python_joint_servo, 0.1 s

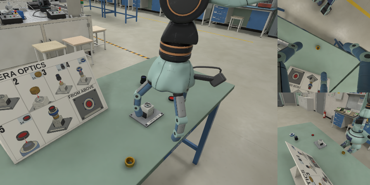R joints -49 -2 105 -8 71 -58, 261 276 281, 0 0 -100, -32 95 0, 107, tips 0 -64 147, 52 30 147, -52 30 147. Torso joints 219. Base. Camera 9 485 551, 74 -40 -54, -45 -89 5
arm.servo_j([-0.850, -0.042, 1.832, -0.137, 1.243, -1.014])
arm.gripper.move(0.107)
arm.move_thumb(0.000, -0.064, 0.147)
arm.move_index(0.052, 0.030, 0.147)
arm.move_middle(-0.052, 0.030, 0.147)
torso.move(0.219)
base.move(0.000, 0.000, 0.000)

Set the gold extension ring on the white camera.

arm.servo_j([-0.813, 0.044, 1.870, -0.147, 1.108, -1.196])
arm.gripper.move(0.089)
arm.move_thumb(0.000, -0.057, 0.147)
arm.move_index(0.042, 0.024, 0.147)
arm.move_middle(-0.042, 0.024, 0.147)
